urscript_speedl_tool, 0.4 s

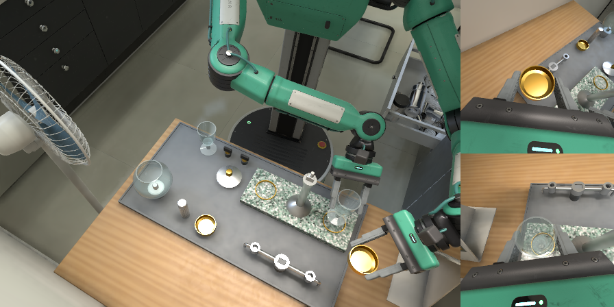R 293 787 345, -18 68 -71, -97 -1 23, 57. L 277 702 189, -75 64 -18, -24 -1 97, 58. Base. Camera 925, 0 84 54, 100 0 0

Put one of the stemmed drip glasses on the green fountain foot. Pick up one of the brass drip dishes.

speedl(in_tool([0.004, 0.000, 0.031, -0.02, 0.01, 0.02]), a=5) # right
rq_move(139) # right
speedl(in_tool([0.001, 0.000, 0.001, 0.00, 0.00, 0.00]), a=5) # left
rq_move(134) # left
set_base([0.000, 0.000, 0.000])
